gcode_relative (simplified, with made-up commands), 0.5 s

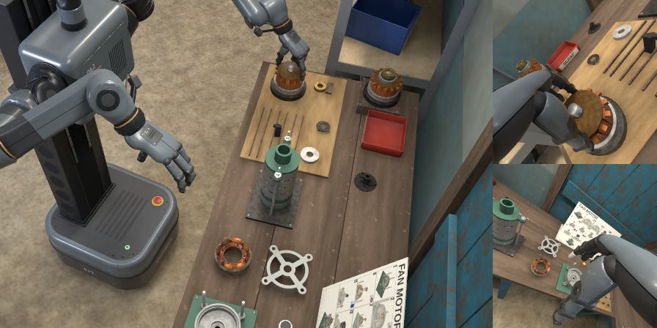R 478 -288 1185, 0 0 -100, 100 0 0, 96, tips 17 -13 122, 29 106 123, 6 107 125, -18 107 121. L 536 427 900, 0 0 -100, -99 16 0, 57, tips 16 4 124, 28 -95 126, 6 -45 63, -14 -43 56. Base. Camera 877 -877 2143, -20 56 -80, 91 41 5

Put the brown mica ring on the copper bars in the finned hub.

T2 G91 G1 X0.2 Y-0.1 Z0.9 A0.0 B0.0 C0.0 S59.5
T2 M100 (thumb) -1.0 9.6 -1.4
T2 M100 (index) 1.0 -10.1 -1.1
